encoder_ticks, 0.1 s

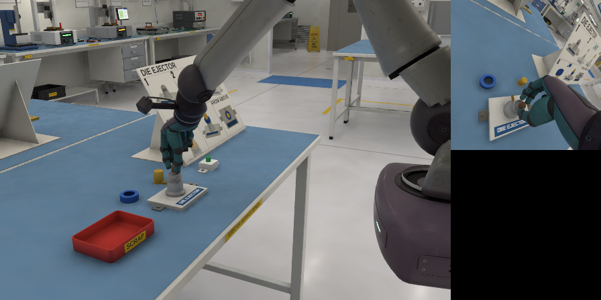R joints 21 38 9 99 -69 27 93, 585 -185 81, 0 0 -100, 66 -75 0, 17, tips 15 31 124, 24 63 125, 6 62 125, -10 40 66, -21 39 59. Torso joints 652. Base. Camera 232 711 444, 24 -92 -32, -97 -25 -1
2286,2478,2150,3180,1265,2354,3104,17,15,31,124,24,63,125,6,62,125,-10,40,66,-21,39,59,652,0,0,2048

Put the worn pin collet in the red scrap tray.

2286,2478,2151,3180,1265,2354,3104,9,15,34,124,24,58,125,6,57,125,-10,40,65,-21,39,59,652,0,0,2048
